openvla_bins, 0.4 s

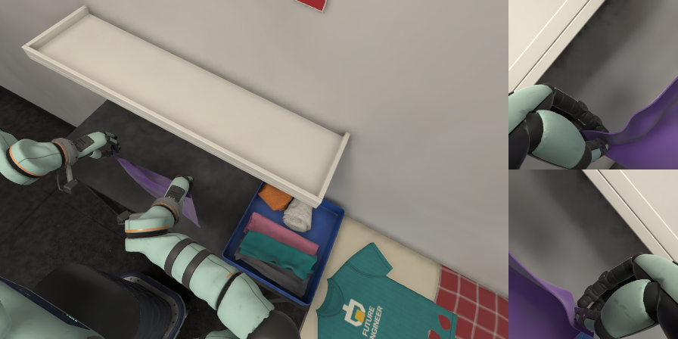R -180 56 703, -1 17 99, 36 -92 16, 0, tips 14 35 103, 18 48 105, 4 47 104. L -379 -48 730, 7 21 97, -59 80 -13, 0, tips 13 -37 102, 19 -47 104, 3 -46 103. Base. Camera 1776, 12 -45 -89

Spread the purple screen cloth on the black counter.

128 128 128 128 128 128 0 128 128 128 128 128 128 128 128 128 128 128 128 128 128 128 0 128 128 128 128 128 128 128 128 128 128 128 128
